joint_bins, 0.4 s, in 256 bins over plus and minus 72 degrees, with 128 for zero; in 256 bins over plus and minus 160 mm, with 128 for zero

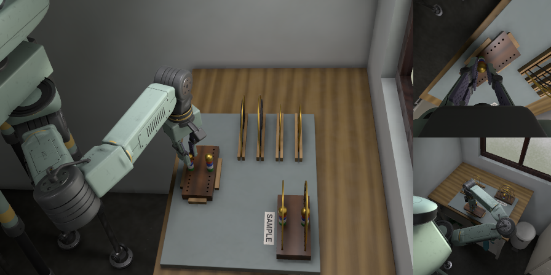R joints 43 108 -79 133 -70 85 116, 529 155 106, 1 1 -100, 43 90 1, 18. Torso joints 556. Base. Camera 1046 -575 1126, -36 57 -74, 90 43 -10

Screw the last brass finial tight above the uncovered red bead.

128 128 128 128 129 128 128 68 128 128 128 128
